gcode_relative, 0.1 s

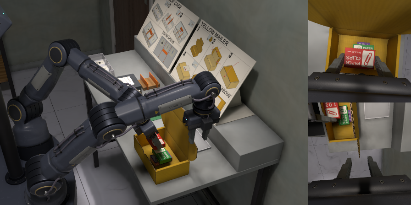R 567 -324 216, -1 9 -100, 100 0 -1, 40. L 480 -161 110, 40 1 -92, 1 -100 -1, 73. Base. Camera 35 -1172 1073, 33 74 -58, 92 -40 0

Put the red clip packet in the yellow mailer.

T2 G91 G1 X0.4 Y-2.1 Z-0.1 A0.0 B0.0 C0.0 S62.2
